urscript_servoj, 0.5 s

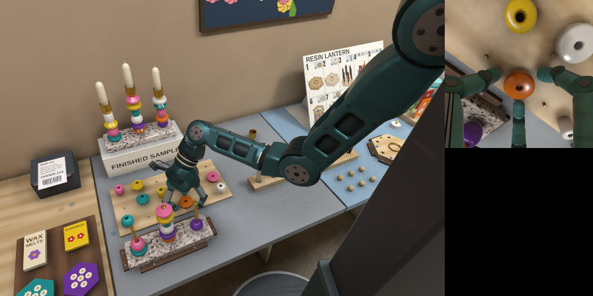R joints -57 13 77 37 -77 107, 244 368 24, 0 -1 -100, 59 -81 1, 55, tips 0 -36 152, 31 18 152, -31 18 152. Torso joints 778. Base. Camera -283 315 730, 73 -7 -68, -7 -100 3
servoj([-0.9925, 0.2290, 1.3512, 0.6539, -1.3491, 1.8661])
rq_move(160)
set_thumb([0.000, -0.036, 0.152])
set_index([0.031, 0.018, 0.152])
set_middle([-0.031, 0.018, 0.152])
set_torso([0.778])
set_base([0.000, 0.000, 0.0000])

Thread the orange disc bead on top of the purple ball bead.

servoj([-0.9926, 0.2293, 1.3512, 0.6545, -1.3480, 1.8654])
rq_move(177)
set_thumb([0.000, -0.030, 0.152])
set_index([0.027, 0.015, 0.152])
set_middle([-0.026, 0.015, 0.152])
set_base([0.000, 0.000, 0.0001])
